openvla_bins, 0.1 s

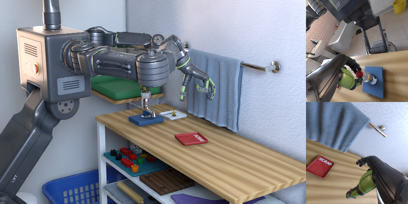R 159 -19 1715, -1 96 29, 97 -6 25, 92, tips 15 -7 124, 24 101 125, 6 101 125, -10 40 66, -21 39 60. L -31 -59 2101, 1 96 28, 41 -26 88, 18, tips 15 -27 124, 24 -60 126, 6 -59 125, -10 -40 66, -21 -39 60. Base. Camera 681, 0 -96 -28

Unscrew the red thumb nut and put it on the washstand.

128 128 128 128 128 128 245 128 128 128 128 128 128 128 128 128 128 128 128 128 128 128 128 128 128 128 128 128 5 128 126 127 127 129 128 128 128 128 128 128 128 128 128 128 128 128 128
